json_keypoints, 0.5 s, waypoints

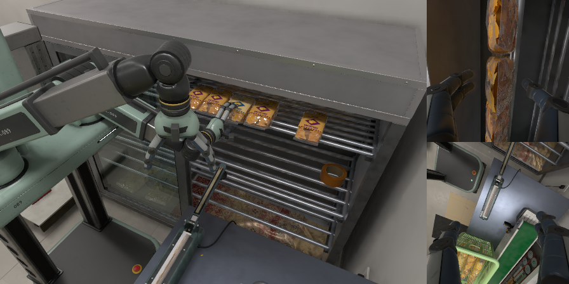R 581 -23 444, 0 0 -100, 88 47 0, 126, tips 0 -75 146, 12 74 147, -12 74 147. L 517 430 277, 15 99 -4, 0 -4 -100, 83, tips 0 51 145, 12 -50 147, -12 -50 147. Camera 865 -420 899, -35 69 -63, 89 45 0
{"right": {"points": [581.5, -22.4, 563.5, 516.9, -57.2, 443.7, 645.7, 11.8, 443.3], "thumb": [0.0, -74.9, 145.6], "index": [11.5, 73.6, 146.7], "middle": [-11.5, 73.6, 146.7]}, "left": {"points": [499.6, 311.3, 281.7, 516.9, 428.0, 225.5, 517.2, 431.8, 328.9], "thumb": [0.0, 50.9, 145.1], "index": [11.5, -49.7, 146.7], "middle": [-11.5, -49.7, 146.7]}}

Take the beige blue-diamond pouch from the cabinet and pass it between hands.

{"right": {"points": [581.4, -22.5, 563.5, 516.8, -57.3, 443.7, 645.6, 11.7, 443.3]}, "left": {"points": [499.0, 334.8, 274.1, 516.4, 453.1, 220.8, 516.7, 454.0, 325.1], "index": [11.5, -50.0, 146.7], "middle": [-11.5, -50.0, 146.7]}}
